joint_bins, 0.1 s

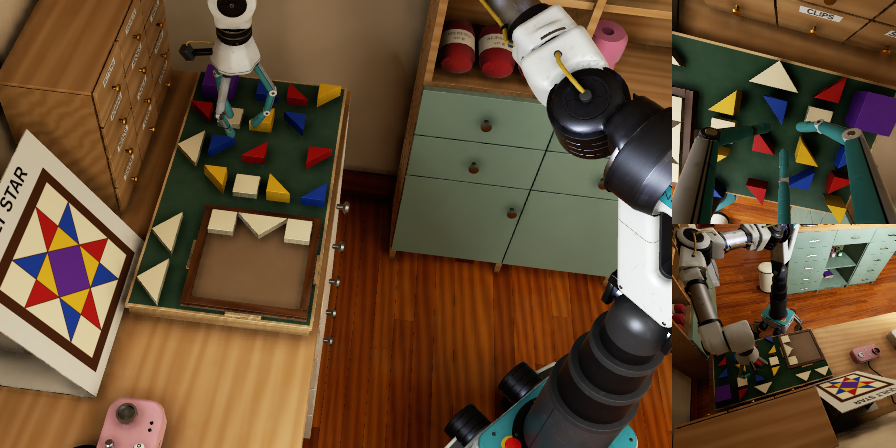R joints 59 109 -78 75 -73 73 -63, 266 -748 88, 0 1 -100, -88 -47 -1, 44, tips 0 -28 199, 25 14 200, -25 14 199. Torso joints 308. Base. Camera 855 156 1165, -43 -44 -79, -77 63 6

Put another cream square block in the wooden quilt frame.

129 126 126 116 132 129 106 64 128 128 128 128 128 128 128 128 128 128 128 128 128
